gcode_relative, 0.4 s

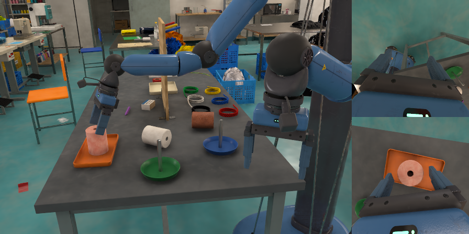R 627 -545 904, 37 -14 -92, -35 -94 0, 94. L 612 104 998, 2 -1 -100, 35 -94 1, 94. Base. Camera 1115 325 1323, -66 -65 -38, -69 72 -3

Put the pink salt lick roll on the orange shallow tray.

T1 G91 G1 X-14.0 Y6.4 Z76.5
